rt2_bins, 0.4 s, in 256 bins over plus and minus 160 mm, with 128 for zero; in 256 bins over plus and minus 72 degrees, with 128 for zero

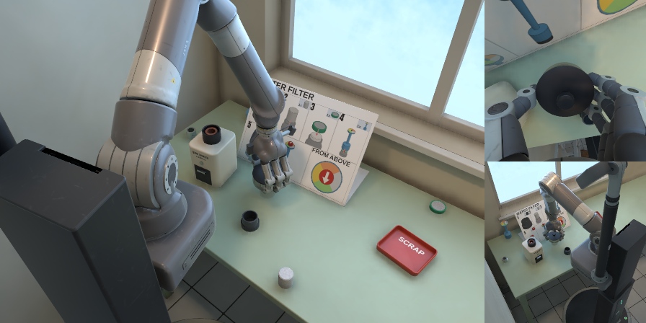R 523 -36 85, 0 0 -100, -54 -84 0, 88, tips 0 -57 175, 30 47 178, 0 54 178, -30 40 177. Base. Camera -315 -423 993, 64 36 -68, 46 -89 -4

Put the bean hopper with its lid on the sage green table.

0 128 128 128 128 128 128 126 128 99 135 128 162 132 128 148 132 128 163 131 128 128 128
